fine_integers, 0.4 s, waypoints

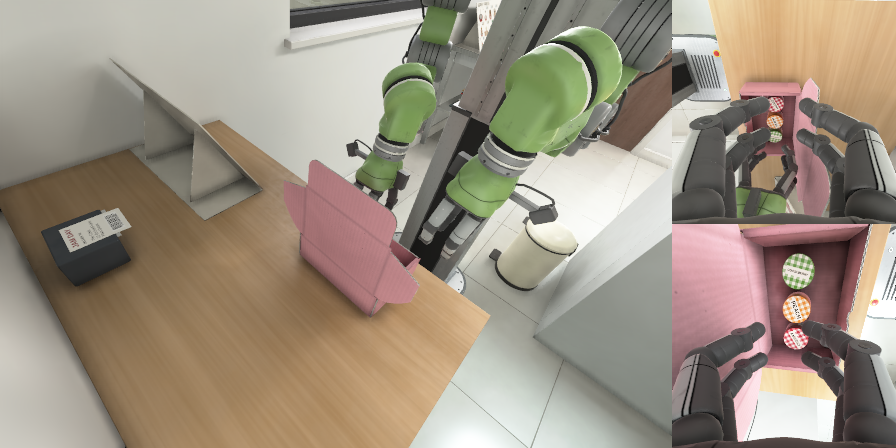R 536 3 169, 19 3 -98, -98 1 -19, 36, tips 18 -26 146, 18 26 147, -18 27 146, -18 -26 146. L 554 164 268, 4 -8 -100, 100 0 4, 28, tips 18 22 146, 18 -22 146, -18 -22 146, -18 22 146. Base. Camera 938 238 619, -55 -42 -72, -69 71 11
53582,269,16938,-20985,21088,-1709,3567,1813,-2581,14615,1842,2586,14664,-1842,2670,14624,-1842,-2630,14623,55355,16424,26807,21614,21607,-452,2828,1834,2209,14619,1842,-2219,14580,-1842,-2197,14599,-1842,2213,14581,0,0,0

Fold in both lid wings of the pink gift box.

53724,-9287,23577,-21497,21539,108,2236,1813,-2058,14501,1842,1623,14456,-1842,1778,14495,-1842,-1746,14494,61052,14187,25206,21809,21671,-1320,1968,1834,2116,14622,1842,-2108,14617,-1842,-2061,14638,-1842,2104,14619,3,-6,1
